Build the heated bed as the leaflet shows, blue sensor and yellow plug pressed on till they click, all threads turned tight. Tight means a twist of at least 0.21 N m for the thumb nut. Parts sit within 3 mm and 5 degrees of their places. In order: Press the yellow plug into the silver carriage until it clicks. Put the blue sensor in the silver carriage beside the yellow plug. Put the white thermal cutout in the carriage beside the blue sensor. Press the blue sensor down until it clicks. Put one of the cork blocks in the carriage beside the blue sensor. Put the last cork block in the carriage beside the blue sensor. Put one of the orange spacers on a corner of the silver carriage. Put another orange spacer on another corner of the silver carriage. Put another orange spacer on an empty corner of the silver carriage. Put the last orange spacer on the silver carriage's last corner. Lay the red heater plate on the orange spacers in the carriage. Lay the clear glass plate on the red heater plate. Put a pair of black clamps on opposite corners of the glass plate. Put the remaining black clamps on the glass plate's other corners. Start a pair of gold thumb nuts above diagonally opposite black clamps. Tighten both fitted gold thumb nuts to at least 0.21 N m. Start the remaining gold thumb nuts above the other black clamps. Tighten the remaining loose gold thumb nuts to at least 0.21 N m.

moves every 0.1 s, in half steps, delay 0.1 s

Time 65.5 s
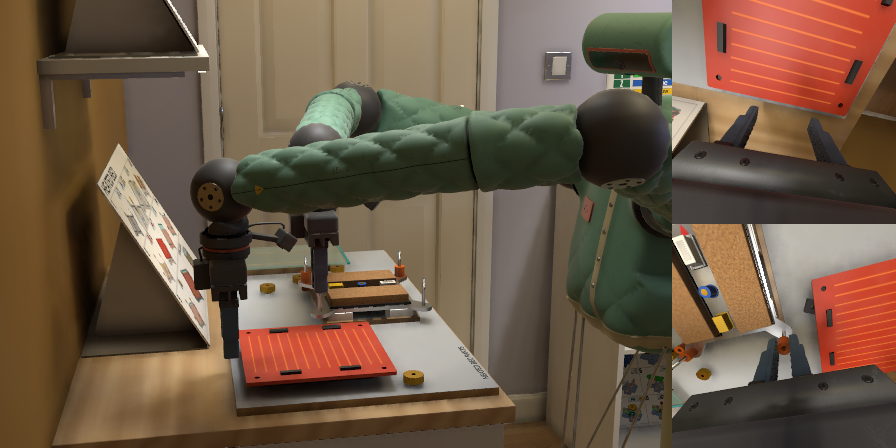C514 R490606584500600500516500401016e509547710 L460611537500600500516500401070e583534510

R503508502
R502508501
R503510502
R503510502
R503508502
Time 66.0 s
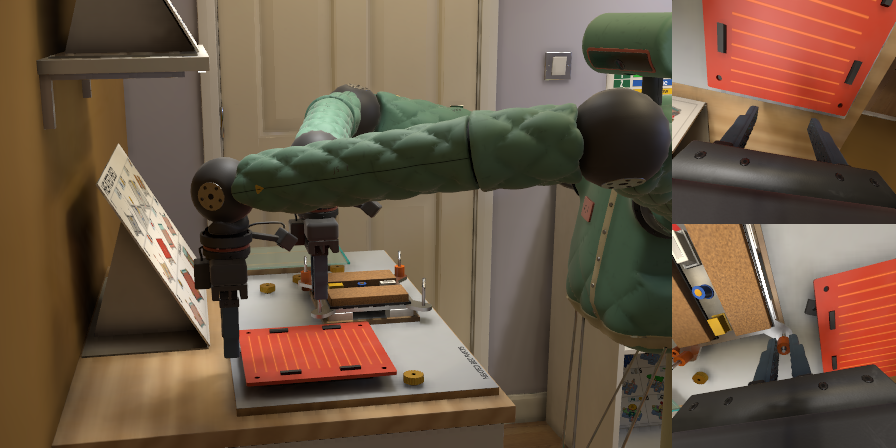C514 R490609584500600500516500401016e508548710 L460611537500600500516500401070e583534510

R503508502
R503510502
R503510502
R503508502
R503508502
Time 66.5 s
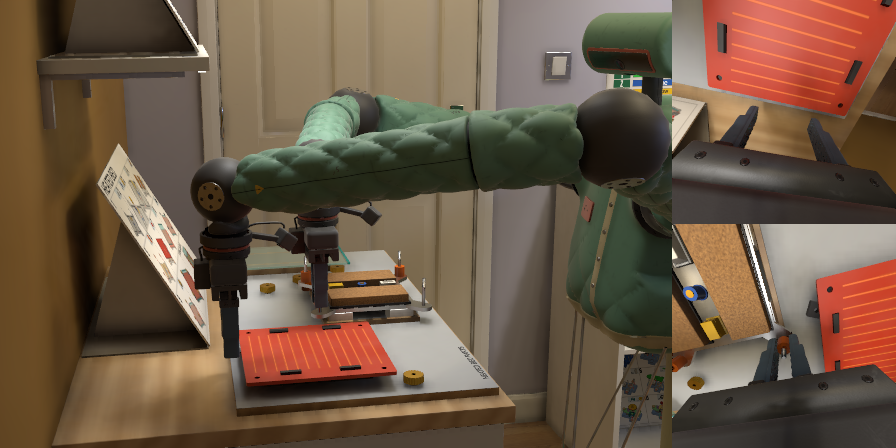C514 R490612584500600500516500401016e508550709 L460611538500600500516500401070e583534510

R503510502e501512487
hold
R503500502
hold
hold
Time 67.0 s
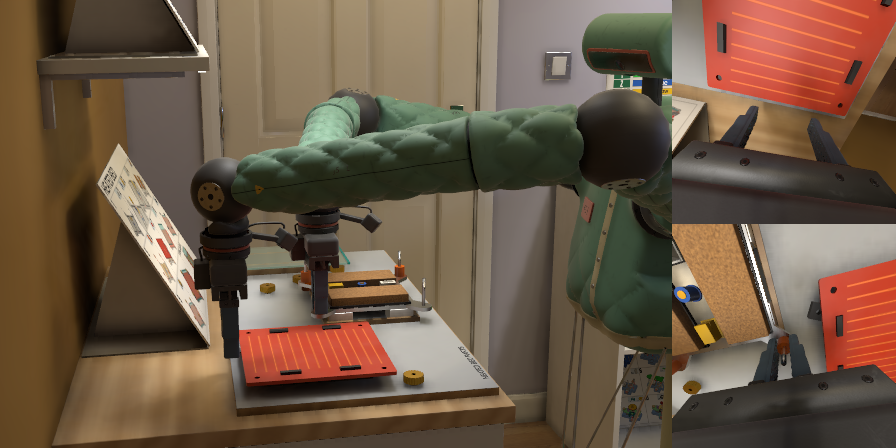C514 R490614584500600500516500401016e508550709 L460611538500600500516500401070e583535510

R503496502500500500516
hold
hold
R501496503
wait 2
R501492503
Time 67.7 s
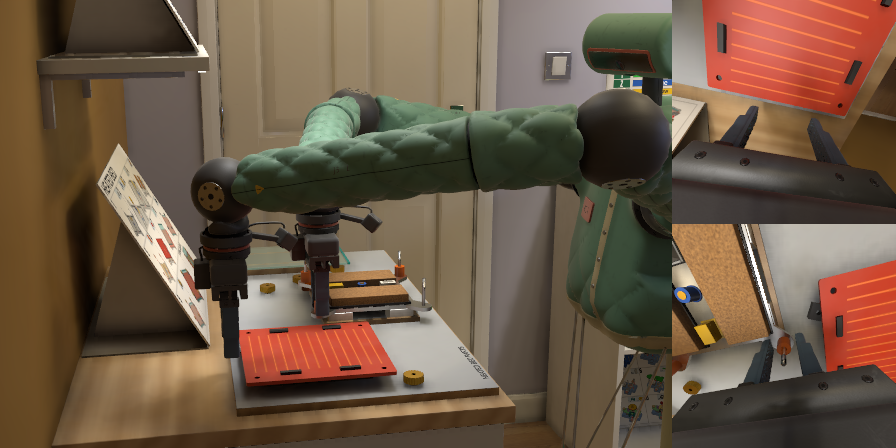C514 R490614584500600500516500401032e508550709 L460611538500600500516500401070e583535510

R501476503
R503456502
R503446502
R501446507499504502500
R496452532500524500500
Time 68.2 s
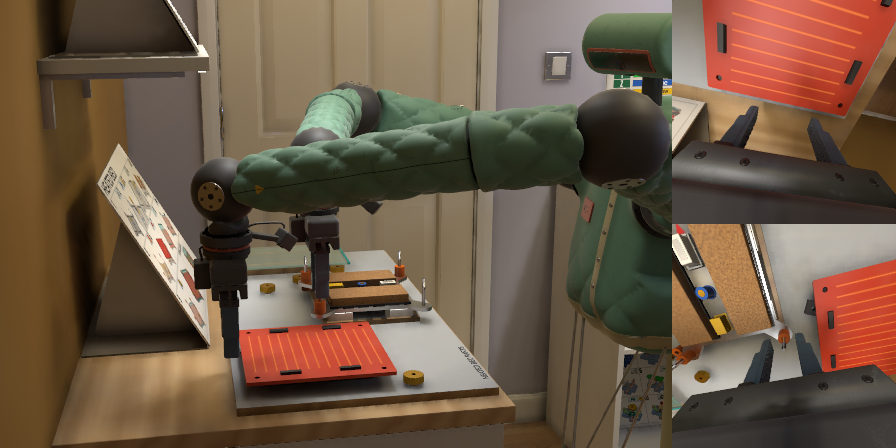C514 R490605584500600500515500401032e509545710 L460611538500600500516500401070e583535510

R492456560500546500500
R491474582500562500500
R490488591500570500500e497482570
R489496593500574500500
R489496593500576500500
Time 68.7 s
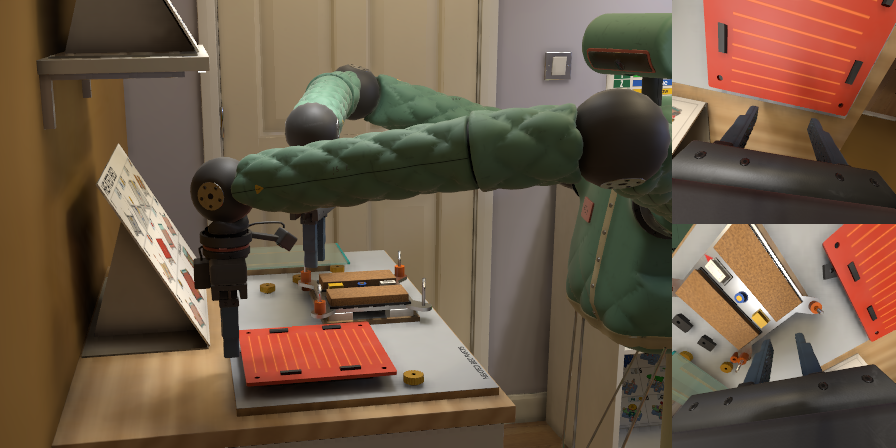C514 R487599604500600499461499408032e509537729 L460611538500600500516500401070e583535510

R488498594500576500500
R489496593500574500500
R490498591501572498500e509486565
R490498586501566498500
R493504570500542500500
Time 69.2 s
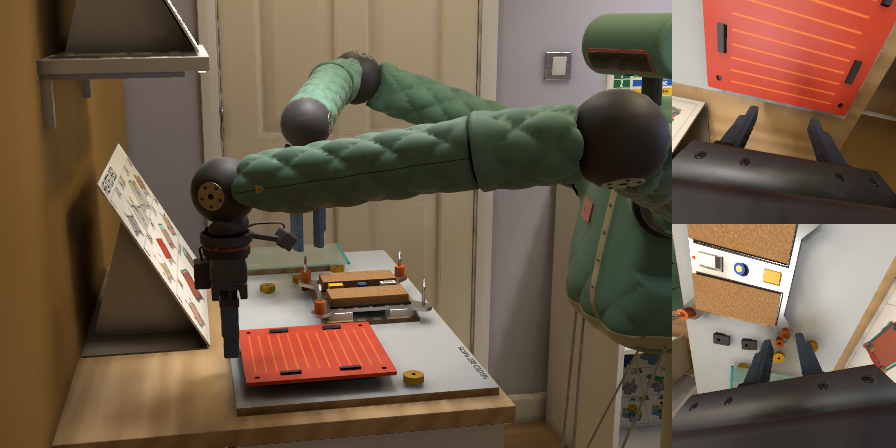C514 R484599628500600500412500453032e512532752 L460611538500600500516500401070e583535509

R497510546500516500500
R497508526
hold
hold
hold
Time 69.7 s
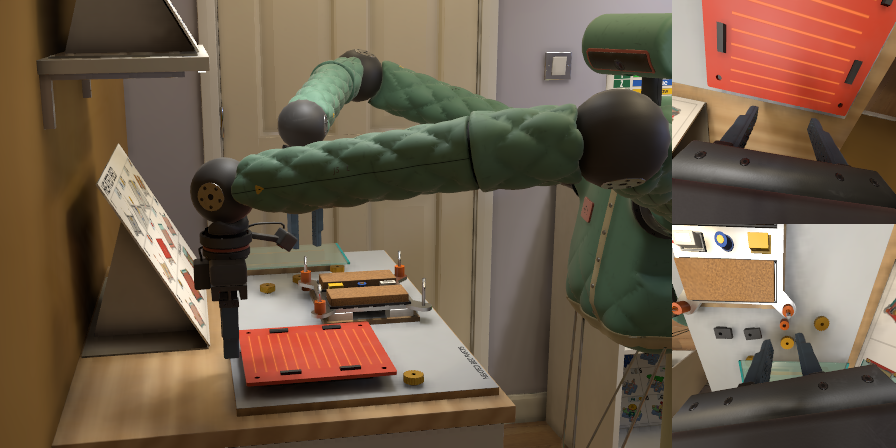C514 R483601634500600500409500459032e513532757 L460611537500600500516500401070e583535509

R503522504
R503548504
R501568503
R500572500e483540481
R502560501
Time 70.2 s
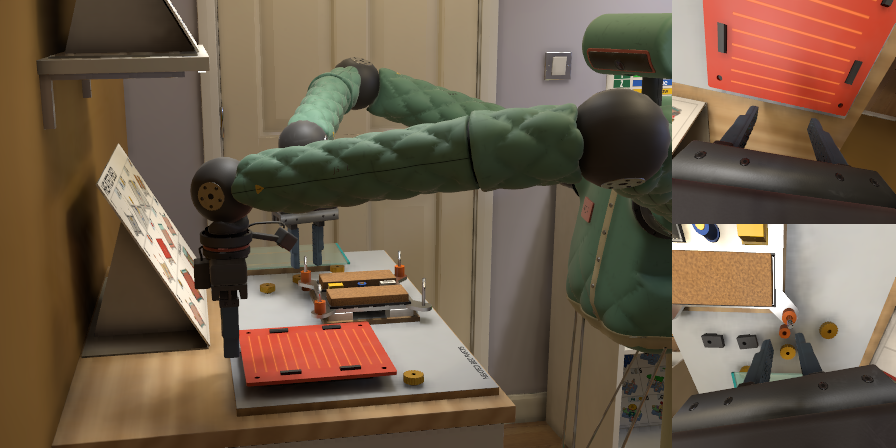C514 R483615634500600500409500459032e511539756 L460611538500600500516500401070e583535510

R503540502
R503518504
hold
hold
hold
R502498501502500501468
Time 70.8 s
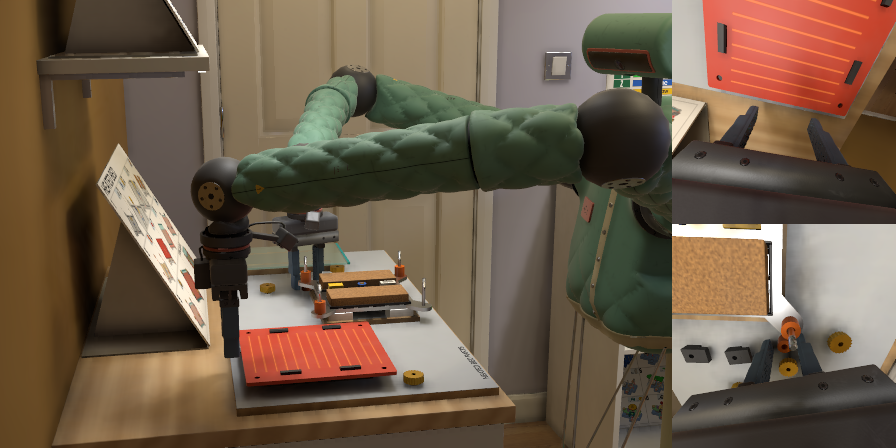C514 R483620634500600500409500459032e510541756 L460611538500600500516500401070e583535509

hold
hold
hold
R503492504
R503476502
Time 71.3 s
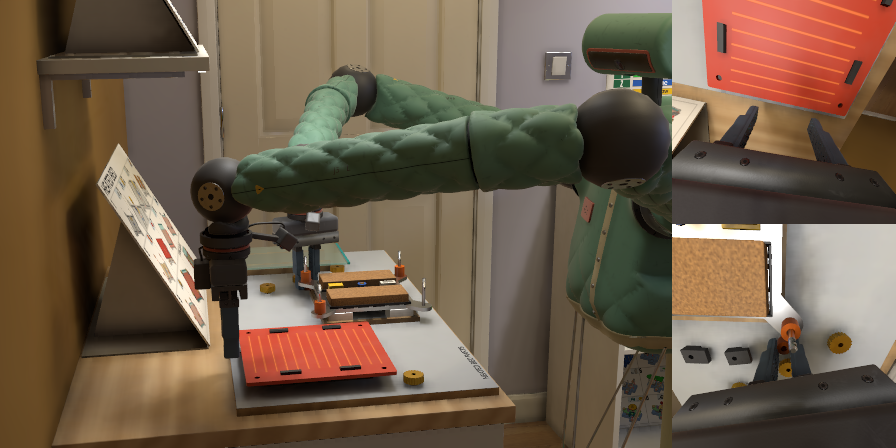C514 R483620634500600501409500459016e510541756 L460611538500600500516500401070e583535509

R502458501
R502446501
R504438500498496499500
R513424493500480500500
R524414482500462500500e505476475
